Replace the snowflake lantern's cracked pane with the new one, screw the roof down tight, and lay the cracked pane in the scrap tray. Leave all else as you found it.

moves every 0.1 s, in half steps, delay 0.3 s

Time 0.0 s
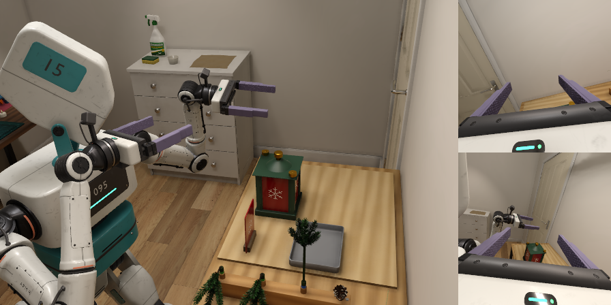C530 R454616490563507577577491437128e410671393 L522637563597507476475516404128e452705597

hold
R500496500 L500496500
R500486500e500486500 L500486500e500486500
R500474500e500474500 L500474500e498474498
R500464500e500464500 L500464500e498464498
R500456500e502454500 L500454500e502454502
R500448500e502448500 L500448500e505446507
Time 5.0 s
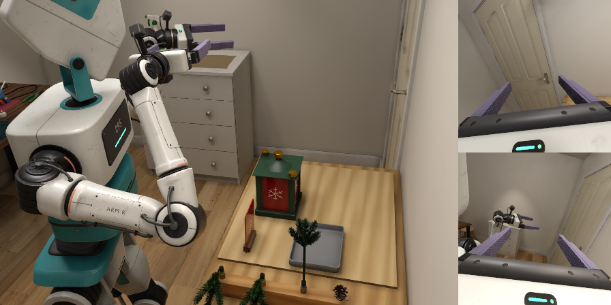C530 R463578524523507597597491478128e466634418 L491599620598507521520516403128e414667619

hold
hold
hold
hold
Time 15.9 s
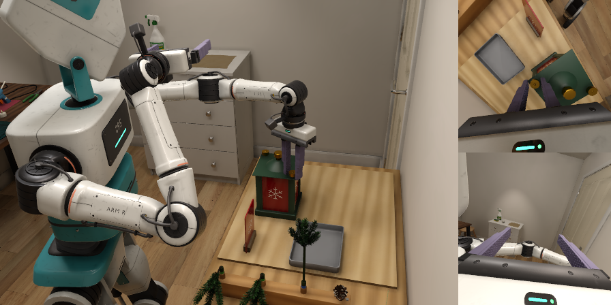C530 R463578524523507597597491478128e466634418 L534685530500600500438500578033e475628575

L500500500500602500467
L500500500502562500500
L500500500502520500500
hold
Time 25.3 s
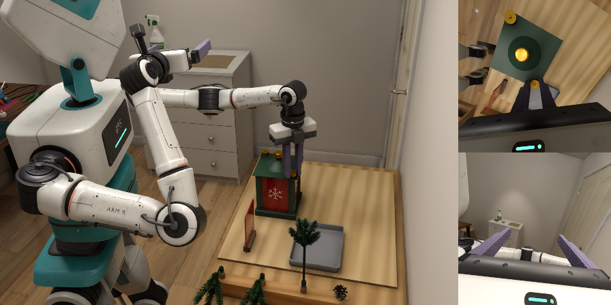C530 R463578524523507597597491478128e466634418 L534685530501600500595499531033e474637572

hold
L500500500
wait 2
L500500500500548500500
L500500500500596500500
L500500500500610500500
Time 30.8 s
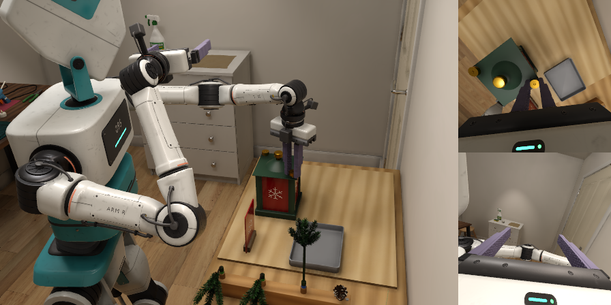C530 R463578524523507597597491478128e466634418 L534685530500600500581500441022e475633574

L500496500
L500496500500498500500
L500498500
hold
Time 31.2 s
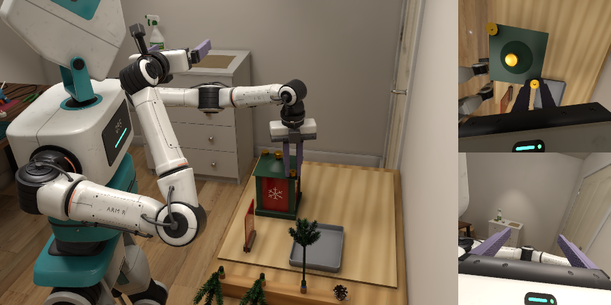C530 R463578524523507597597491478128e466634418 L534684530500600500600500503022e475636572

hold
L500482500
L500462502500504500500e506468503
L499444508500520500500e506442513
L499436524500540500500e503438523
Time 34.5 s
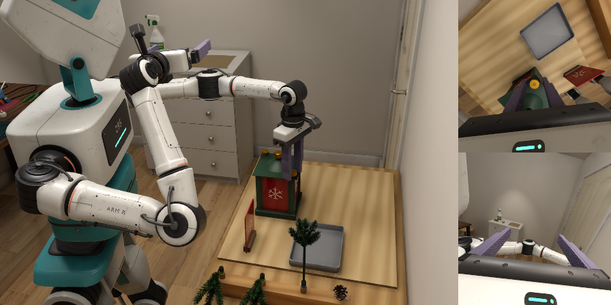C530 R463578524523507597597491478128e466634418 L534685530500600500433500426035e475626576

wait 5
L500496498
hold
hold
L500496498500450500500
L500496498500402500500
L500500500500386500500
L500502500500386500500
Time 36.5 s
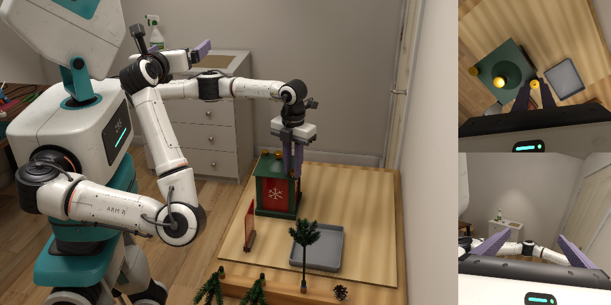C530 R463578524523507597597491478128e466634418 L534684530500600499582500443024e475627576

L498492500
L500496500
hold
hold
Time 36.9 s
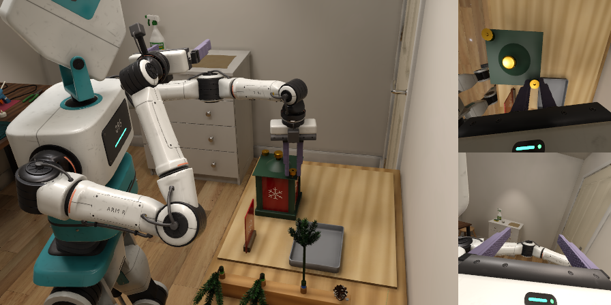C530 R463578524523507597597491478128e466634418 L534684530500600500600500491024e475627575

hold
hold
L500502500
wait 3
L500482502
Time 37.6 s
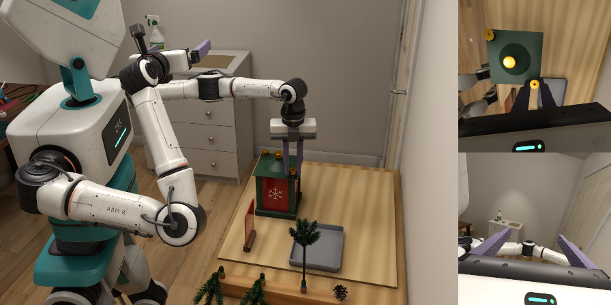C530 R463578524523507597597491478128e466634418 L534683530500600500600500491024e475627575

L500464502500504500500
L499444508500520500500
L499434522500538500500
L496450554500550500500
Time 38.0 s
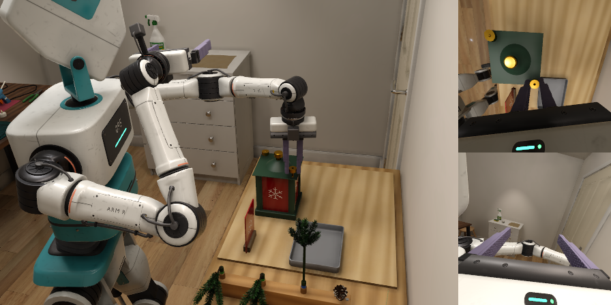C530 R463578524523507597597491478128e466634418 L534681531500600500600500490024e475626575

L496472586500556500500
L494490610500558502500
L493500618500558502500
L491508618500558500500
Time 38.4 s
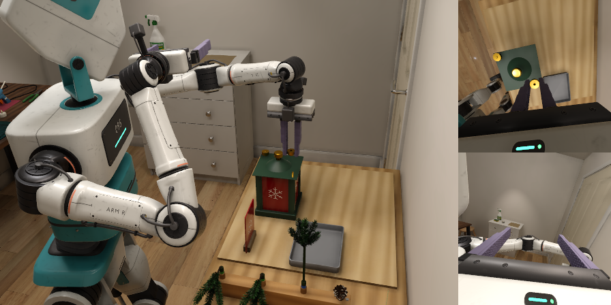C530 R463578524523507597597491478128e466634418 L534669539501600500592500460024e474620579

L492512614500558500500
L493526604500558500500
L495544590502558500500
L496564574502560500500
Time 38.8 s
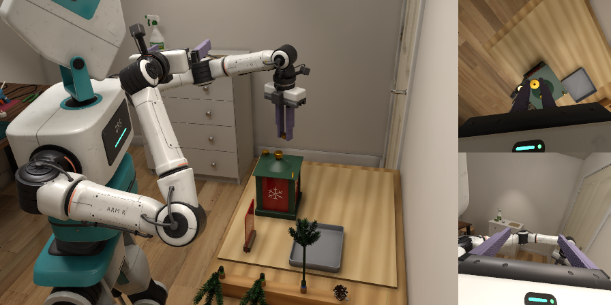C530 R463578524523507597597491478128e466634418 L532670565500600500565499424024e467621596

L498580558500560500500
L498598544500558500500
L497610534500558500500
L498614526500558500500
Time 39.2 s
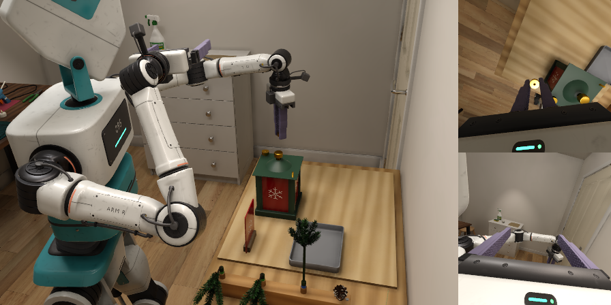C530 R463578524523507597597491478128e466634418 L530681584500600500525500403024e460624606

L499614524500552498500
L500600514500534498500
L501582506500514498500
L500564500
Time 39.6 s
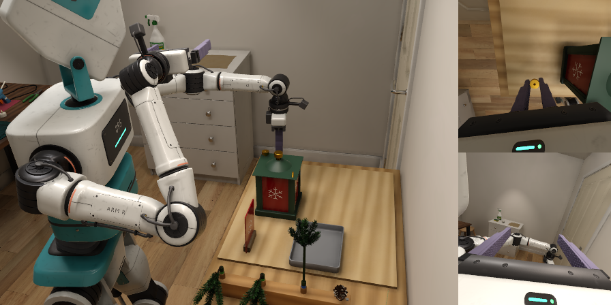C530 R463578524523507597597491478128e466634418 L530706591499600500482499402024e457633609

L500550500
L500530500500500500500
L500516498500500500520
hold
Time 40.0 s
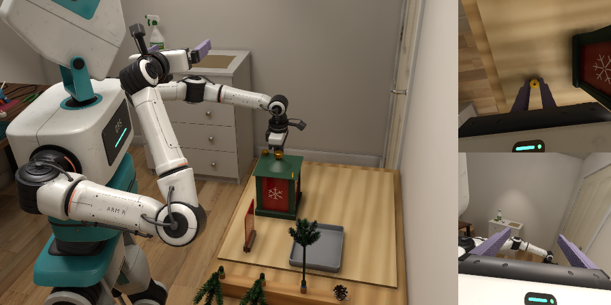C530 R463578524523507597597491478128e466634418 L530723593500600500471500404024e457641607

hold
hold
hold
hold
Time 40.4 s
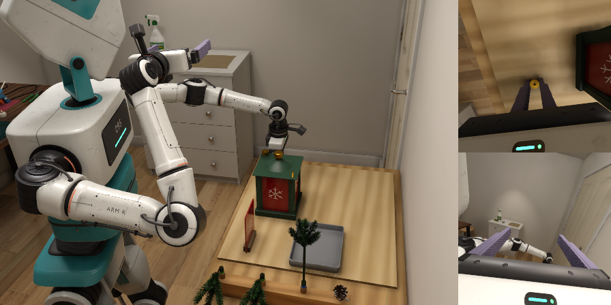C530 R463578524523507597597491478128e466634418 L530726593500600500471500404024e457643605

hold
hold
L500464500500504500500
L500428500500514500500
L497410495500544500500
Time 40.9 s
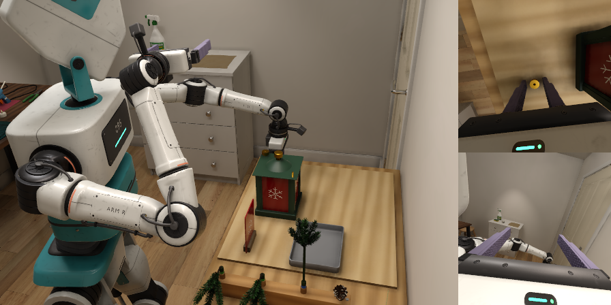C530 R463578524523507597597491478128e466634418 L530726593500600500471500404044e457643605

L495406493500578502500
L495402491500598502500
L495402491500606500500
L495404491500608500500
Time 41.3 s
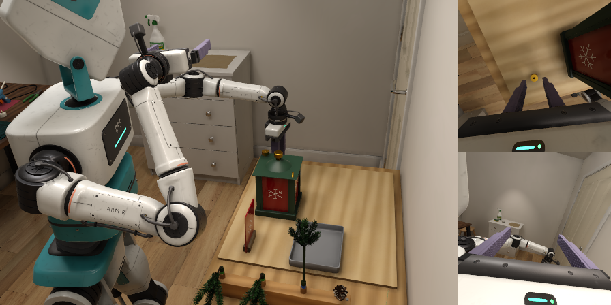C530 R463578524523507597597491478128e466634418 L529711592501600500449500414044e456637609

L495406491500608502500
L492412483500610502500
L488422472500610500500
L479440461500610500500
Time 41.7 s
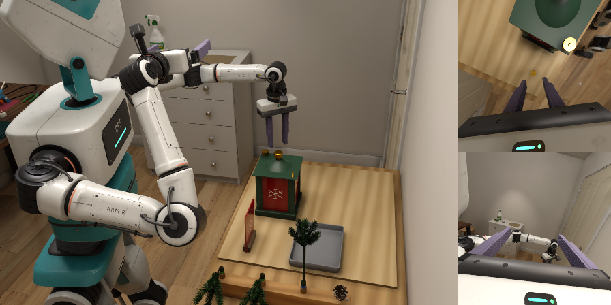C530 R463578524523507597597491478128e466634418 L528689590501600500402501478044e456628611

L471458447502610502500
L465476430502608502500
L461490422500604500500
L463496430498590500500
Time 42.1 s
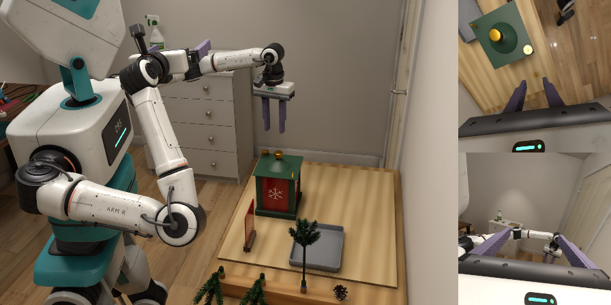C530 R463578524523507597597491478128e466634418 L525673583501600500419501559044e456622611

L471498445500568502500
L486500470500536502500
hold
hold
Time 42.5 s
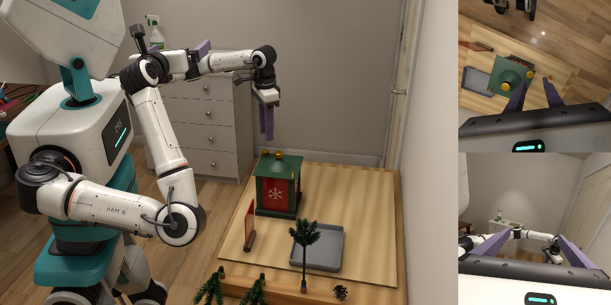C530 R463578524523507597597491478128e466634418 L517670567501600500480500598044e457621610

L500500500500500500500
hold
L500504500
L500524500
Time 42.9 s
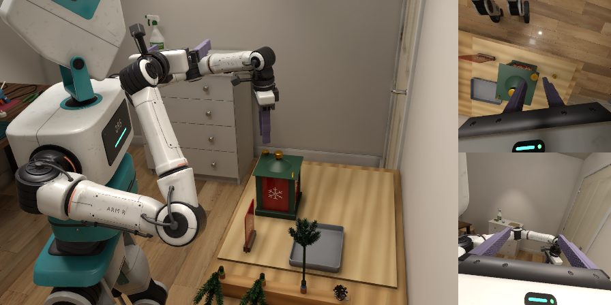C530 R463578524523507597597491478128e466634418 L516670565500600500490500600044e458621609

L500546500
L500554500
L500552502
L500540500
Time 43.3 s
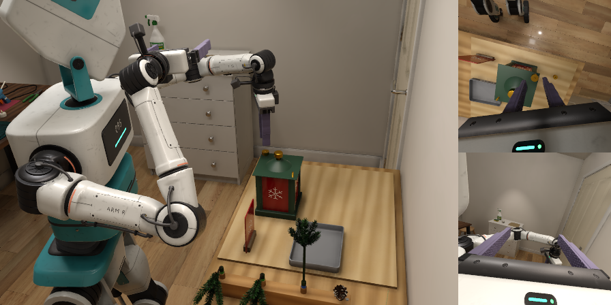C530 R463578524523507597597491478128e466634418 L516674565500600500490500600044e458622609

L500528500
L500514500
hold
hold
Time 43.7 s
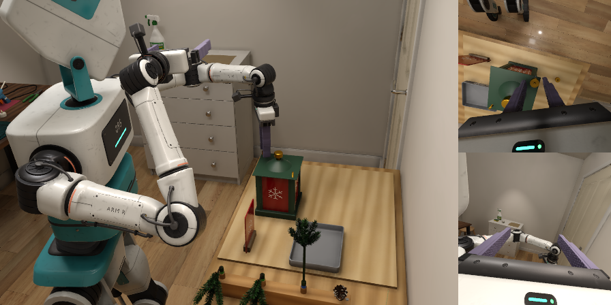C530 R463578524523507597597491478128e466634418 L516684565500600500490500600044e457627610

L500498500500500502460
L500500500500500502460
L500500500500500500460
L500500500500500500460
hold
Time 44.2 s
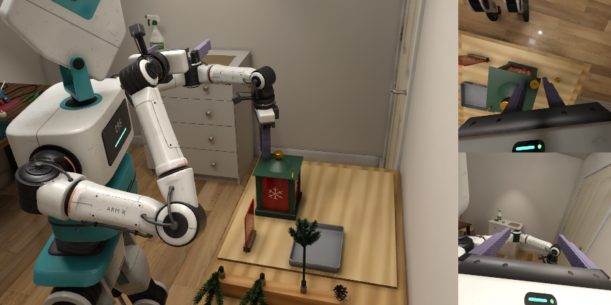C530 R463578524523507597597491478128e466634418 L516685565500600500490500600044e457627610

hold
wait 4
L500500500500454498500
L500500500500408498500
L500500500500396500500
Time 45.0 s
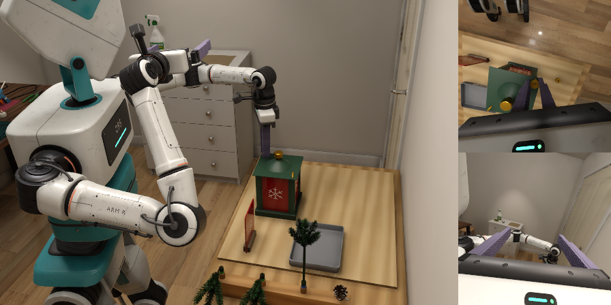C530 R463578524523507597597491478128e466634418 L516685565499600500490500600022e457627610

L500500500500394500500e500498500
L500500500500394500500
L500500500500394500500
L500498500500394500500
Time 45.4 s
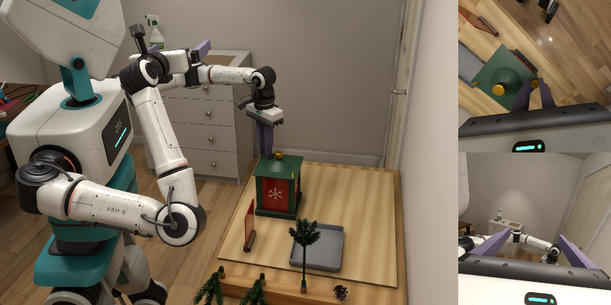C530 R463578524523507597597491478128e466634418 L516685565500600500432500573022e457628610

L500498500500394500500
L500498500500392500500
L500498500500392500500
L500498500500394500500
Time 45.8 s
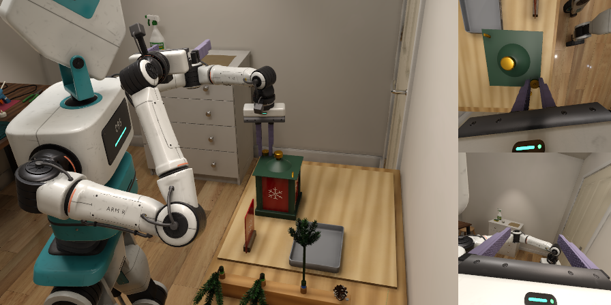C530 R463578524523507597597491478128e466634418 L516685565500600500400500501022e457628610

L500498500500394500500e500494502
L500498500500394500500
L500498500500394500500
L500498500500394500500
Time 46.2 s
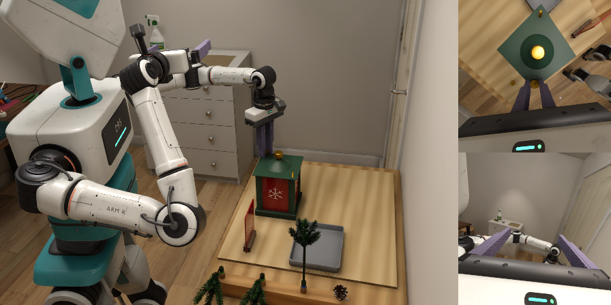C530 R463578524523507597597491478128e466634418 L516685565500600500432500427022e457629610

L500498500502394500500
L500498500502394500500
L500498500500392500500
L500498500500392500500
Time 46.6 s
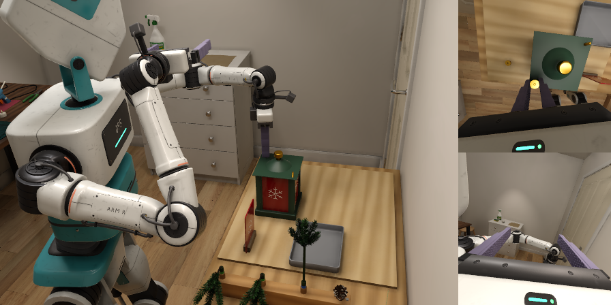C530 R463578524523507597597491478128e466634418 L516685565500600500507500400022e457629610

L500498500500394500500
L500498500500394500500
L500498500500394500500
L500498500500394500500
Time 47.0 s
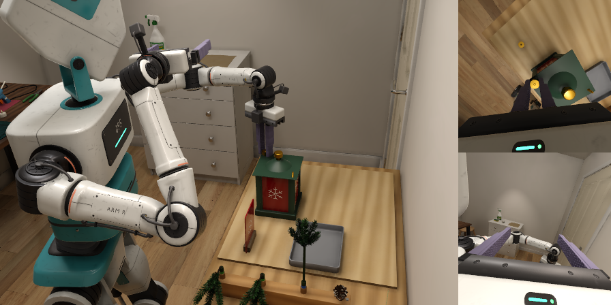C530 R463578524523507597597491478128e466634418 L516685565500600500578500437022e457630610

L500498500500400500511
L500498500500438500500
hold
hold
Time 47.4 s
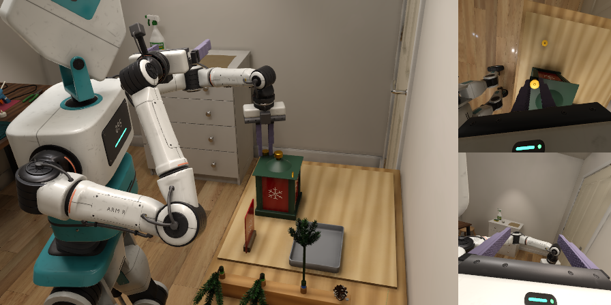C530 R463578524523507597597491478128e466634418 L516685565500600500599500513022e457631610

hold
hold
L498502500502546500500
L498502498502594500500
L500502498500608500500
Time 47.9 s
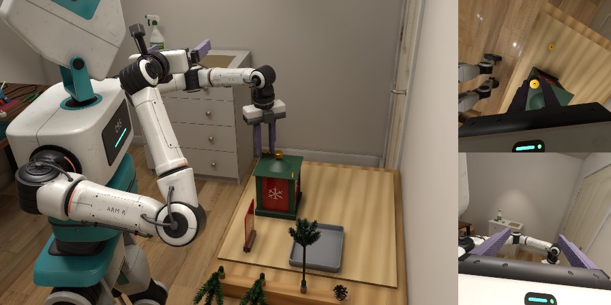C530 R463578524523507597597491478128e466634418 L516685565500600500595500530033e457631610

L500500500500608500500
L500500502500610500500
L500500500500610500500e500490502
L500500500500610500500
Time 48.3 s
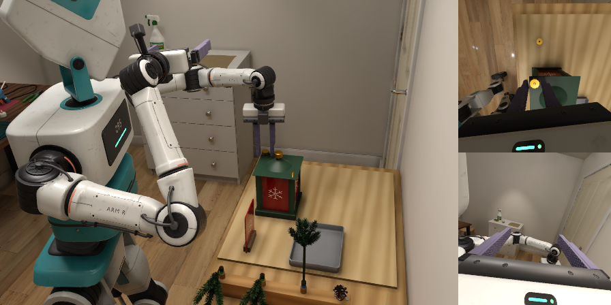C530 R463578524523507597597491478128e466634418 L516685564500600500597500475033e457631609

L500500500500610500500
L500500500500610500500
L502500500500610500500
L500500500500610500500
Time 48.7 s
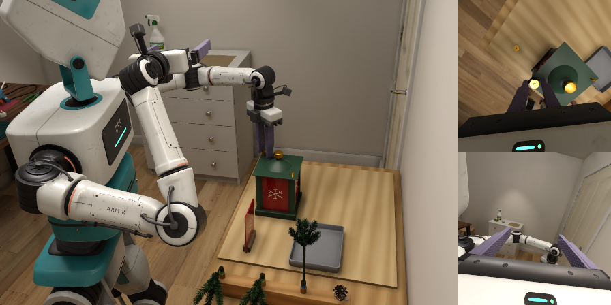C530 R463578524523507597597491478128e466634418 L516685565500600500545500411033e457629610

L500500500500610500500
L500500500500608500500
L500500500500608500500
L500500500500610500500
